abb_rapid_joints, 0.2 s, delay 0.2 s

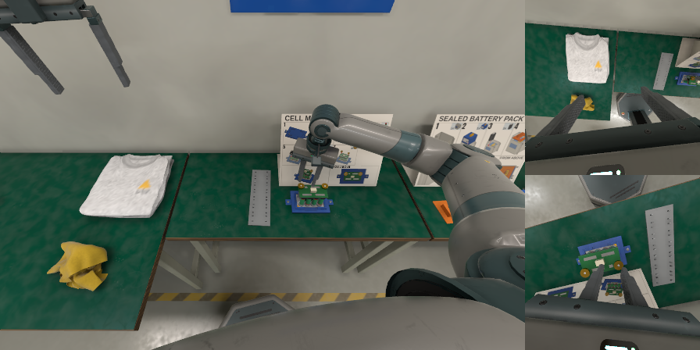R joints 53 49 -63 116 68 -98 95, 521 -271 936, 0 0 -100, 58 82 0, 38. L joints 120 38 -102 86 112 -98 47, 637 258 1300, 0 0 -100, 0 -100 0, 128. Torso joints 817. Base. Camera 129 -17 1534, 59 -13 -79, -22 -98 0
T_ROB_R: MoveAbsJ [53.0,49.1,-62.8,116.2,67.5,-97.9,95.0], vmax, fine, tool0;
T_ROB_R: g_MoveTo 38.3;
T_ROB_L: MoveAbsJ [119.6,38.4,-102.2,86.2,112.4,-98.0,47.0], vmax, fine, tool0;
T_ROB_L: g_MoveTo 128.0;
Set_torso [816.9];
Set_base [0.0,0.0,0.0];

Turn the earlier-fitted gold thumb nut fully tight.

T_ROB_R: MoveAbsJ [56.6,53.0,-68.1,116.6,69.8,-93.3,39.5], vmax, fine, tool0;
T_ROB_L: MoveAbsJ [119.6,38.4,-102.2,86.2,112.4,-98.1,47.0], vmax, fine, tool0;
Set_base [0.1,-0.1,0.0];
